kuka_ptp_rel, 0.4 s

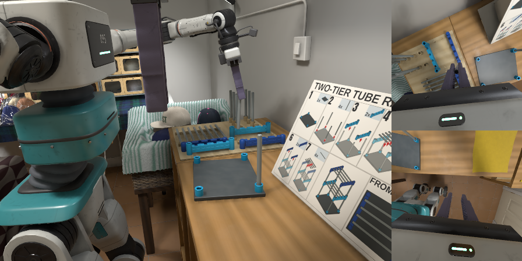R joints 143 80 -107 120 -63 115 -135, 300 -365 338, 0 0 -100, 0 -100 0, 30. L joints 99 47 -93 96 -92 85 -138, 539 233 209, 21 -2 -98, -13 -99 -1, 11. Torso joints 381. Base. Camera 333 -706 406, 4 95 -32, 100 -6 -6

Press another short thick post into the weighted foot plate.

L: PTP_REL {A1 -1.29, A2 -5.35, A3 1.46, A4 10.23, A5 -0.22, A6 -1.29, A7 3.25}
L: GRIP(0.0)
